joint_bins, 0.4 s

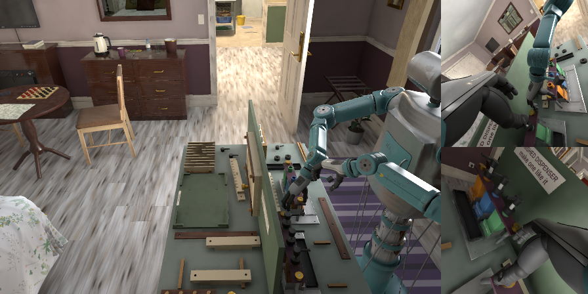R joints 74 12 -97 84 41 -55 59, 500 46 129, 0 1 -100, 87 49 0, 80, tips 16 -7 123, 21 89 126, 4 89 125. L joints 93 64 -86 124 81 -45 15, 439 152 340, 14 -16 -98, -63 75 -21, 49, tips 15 -15 124, 21 -79 125, 4 -79 125. Torso joints 420. Base. Camera 809 1016 1050, 1 -84 -54, -100 0 -2

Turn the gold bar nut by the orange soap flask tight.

128 138 130 128 133 135 118 181 128 134 128 128 128 128 128 128 128 128 127 128 129 127 127 130 130 128 128 128 128 128 128 128 128 128 128 128 128 128
